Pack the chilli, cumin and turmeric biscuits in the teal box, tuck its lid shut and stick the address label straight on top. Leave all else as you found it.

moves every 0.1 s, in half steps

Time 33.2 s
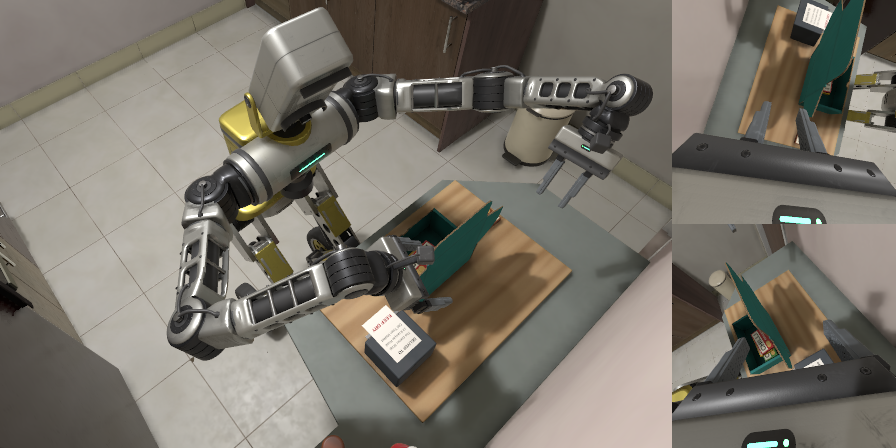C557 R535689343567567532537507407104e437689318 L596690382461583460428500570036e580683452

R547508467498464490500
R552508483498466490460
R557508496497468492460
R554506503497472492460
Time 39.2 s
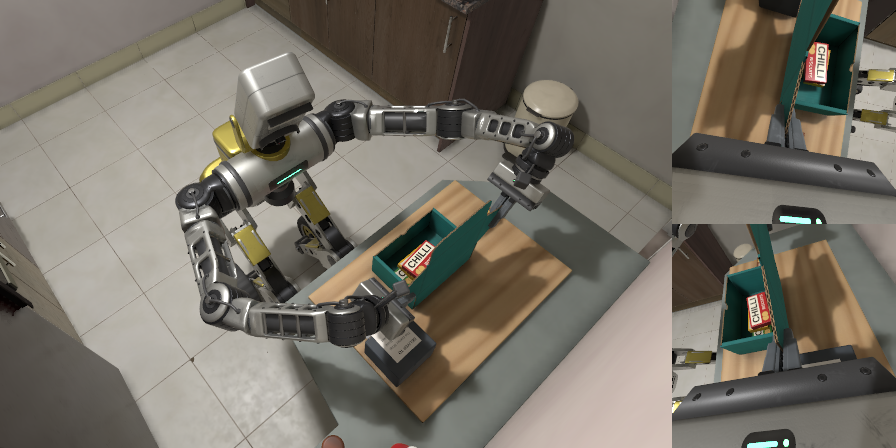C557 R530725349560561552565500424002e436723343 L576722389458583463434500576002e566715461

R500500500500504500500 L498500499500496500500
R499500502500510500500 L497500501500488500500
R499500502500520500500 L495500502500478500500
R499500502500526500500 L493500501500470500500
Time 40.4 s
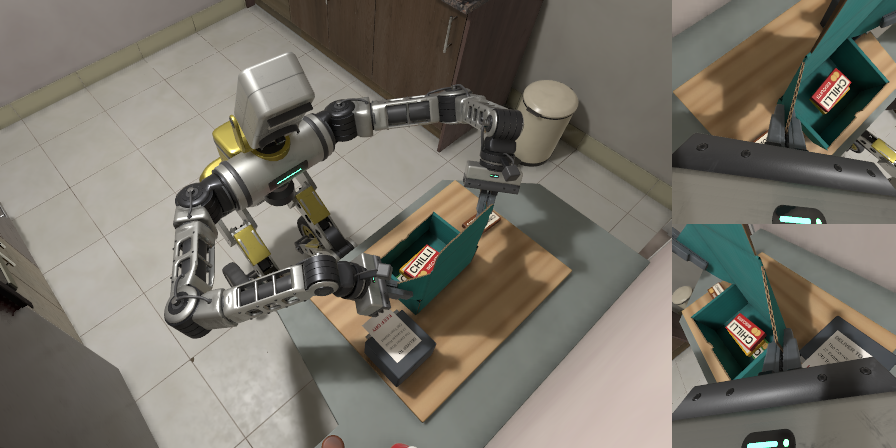C557 R529725350579561508511500401002e420720339 L572722390491583445401500516002e569719478

R505502504501534503500 L489500495500462500500
R505502503501534503500 L489500495500462500500
R507502503499532502500 L490500493500462500500e496484503
R507502503499532502500e513466510 L490500493500462500500
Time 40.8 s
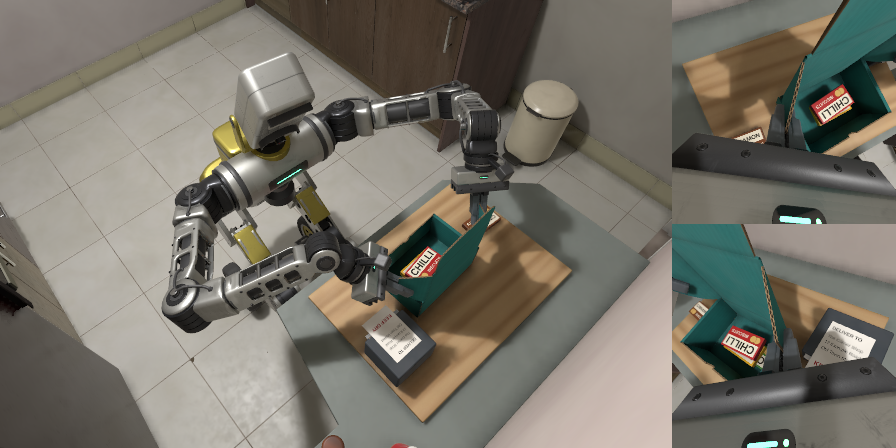C557 R530725351578561488485500401002e420715340 L569722389507583444401500487002e569717480

R507502503501534503500e519468511 L491500491500464500500
R508502502501534503500e527474513 L489500490500464500500
R508502502500532500500e531476514 L490502489500462500500
R508502502500532500500 L489502490498462499500
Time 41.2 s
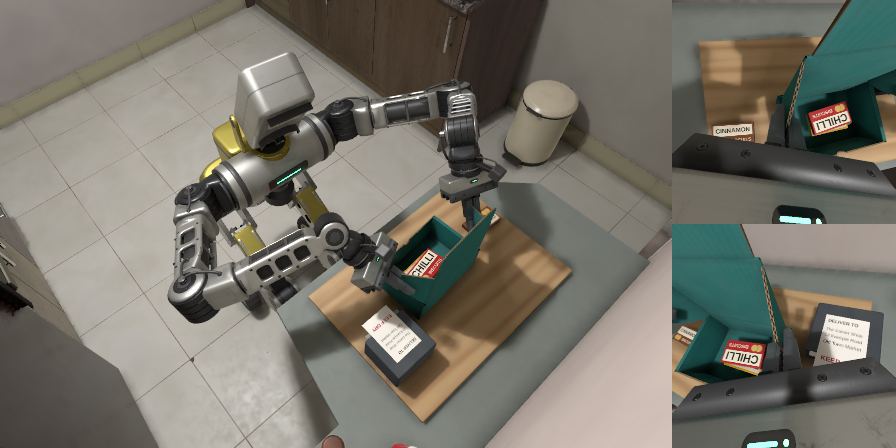C557 R531725351573561469461500408002e425709343 L567722387523582448409500459002e568713478

R510504502498532499500 L489502490497464496500
R510506502495532496500 L489504490495466496500
R507508503494532493500 L489504490492466494500
R507508503494532490500 L489506490490466493500
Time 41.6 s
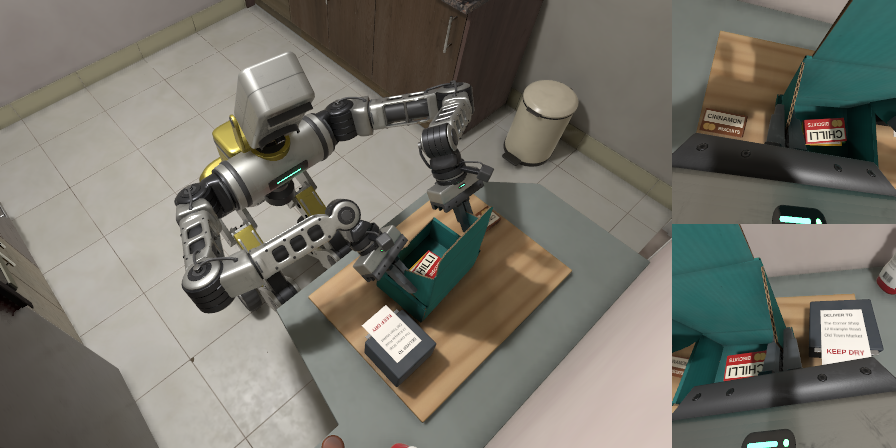C557 R533725352566555449440499420002e432705346 L565723386540579453423500436002e567711473

R507510503492528489500 L488506492488468492500
R505510503491524487500 L489508495485474489500
R501514503486516482500 L490512498482484483500
R496516503482506478500 L490514502480494477500
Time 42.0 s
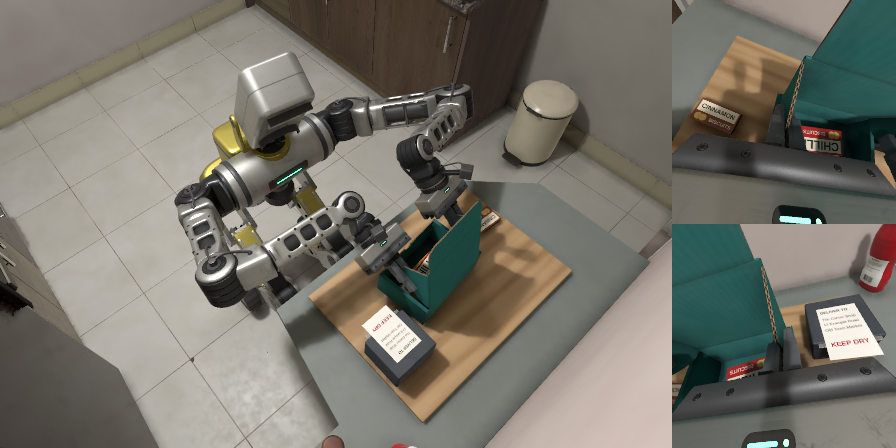C557 R533727353564540435429501430002e438704349 L563725385556567451435499424002e567710471

R494518504477500478500 L492516507479500475500
R494518504479496479500e496514494 L492516507481504475500
R496514503483496485500 L496514505486504482500
R497510501491498491500 L496508503492502489500
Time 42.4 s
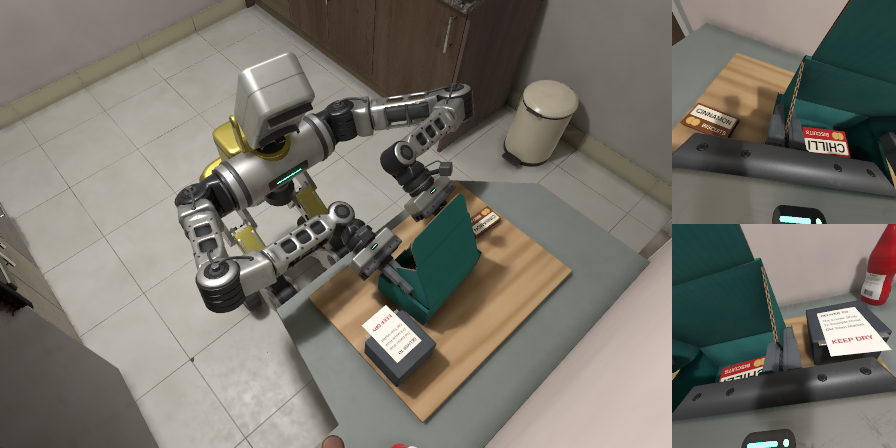C557 R532729354570520432430501428002e437707347 L561727387564550442433499425002e568714475

hold
R500506500500500500500 L500502500501502498500
hold
hold
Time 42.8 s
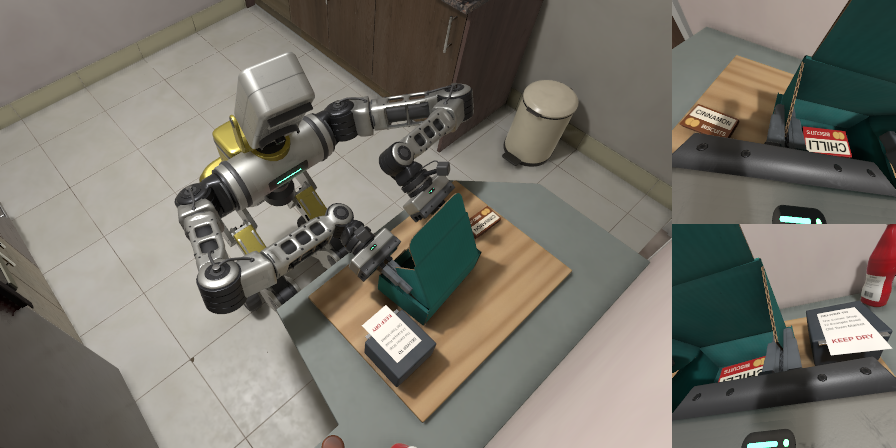C557 R532729354571518432431501428002e437708347 L561728387565548441433499426002e568715476

L501502498502500501518
hold
hold
hold
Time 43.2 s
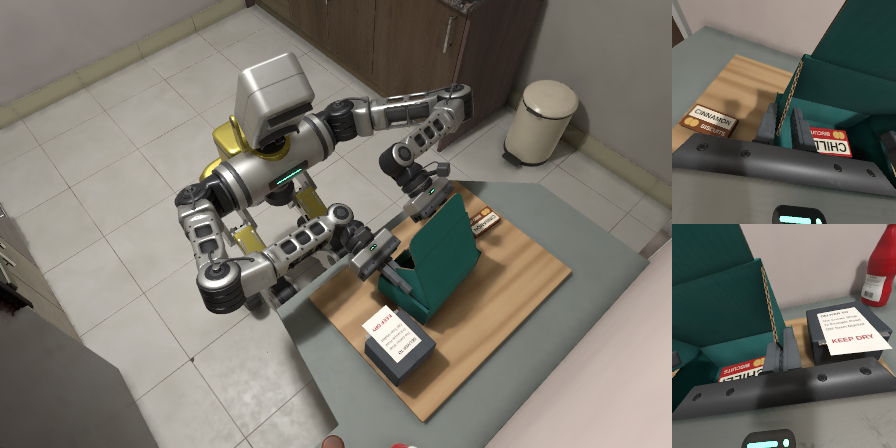C557 R532729354571518432431501428002e437708347 L561728387564549441433499426020e568715476

L499498502
L491492509
L480484519
L465468532500502500500
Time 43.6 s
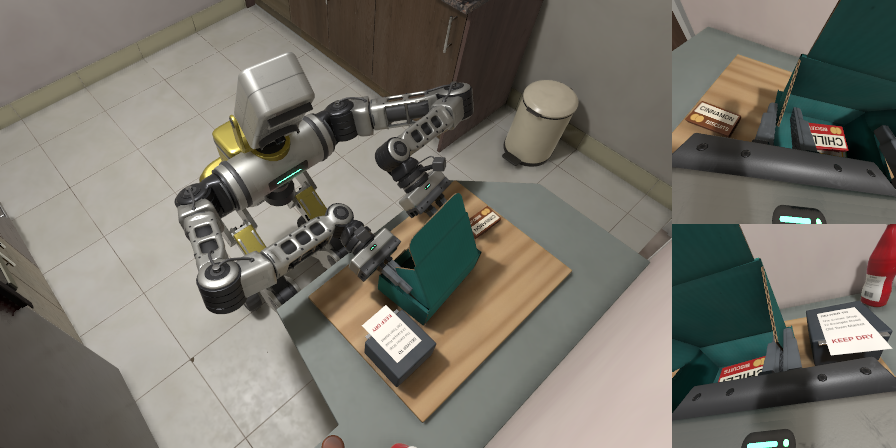C557 R532729354571518432431501428002e437708347 L558725390564549441432499426020e568714476

L458452538500506500500e492470516
L468440527503516499500e494472528
L483432512504526500500e495482533
L496428498504532500500e497490534
